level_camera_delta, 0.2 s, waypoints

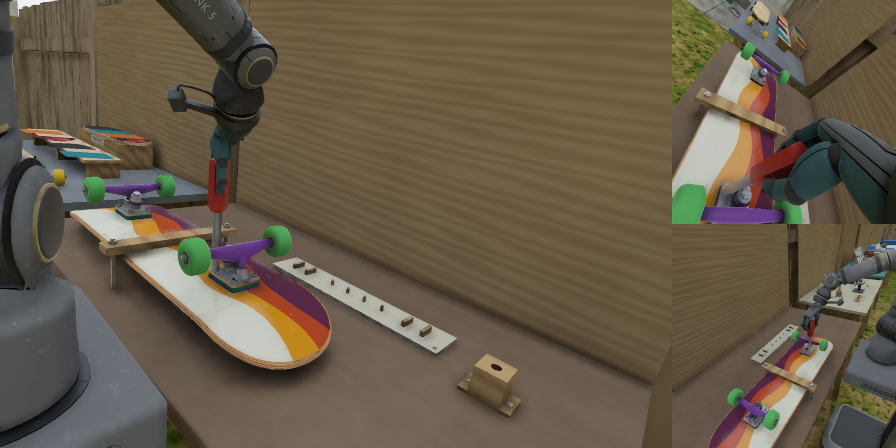R -167 140 622, 0 100 0, -32 0 95, 24, tips 13 21 104, 18 57 105, 4 57 105. Base. Camera 377, 4 28 96, 99 -14 0

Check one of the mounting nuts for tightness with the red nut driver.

R500499500500518500483t502518495i499489497m500495498 B500500500
